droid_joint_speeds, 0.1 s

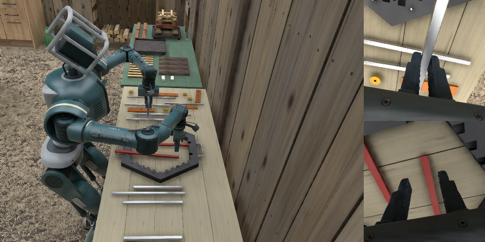R joints 89 17 -98 83 -89 82 -113, 487 -37 77, -1 0 -100, 0 -100 0, 38. L joints 83 65 -80 132 90 -94 -23, 336 233 136, 0 0 -100, -100 -1 0, 12. Torso joints 379. Base. Camera 391 -1133 1037, 8 80 -59, 100 -5 7

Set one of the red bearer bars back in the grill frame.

[-0.03, 0.17, -0.02, 0.55, -0.01, -0.01, 0.36, 0.74, 0.01, -0.01, 0.00, 0.01, 0.00, -0.01, 0.02, 1.00, 0.000, 0.000, 0.000, 0.00]
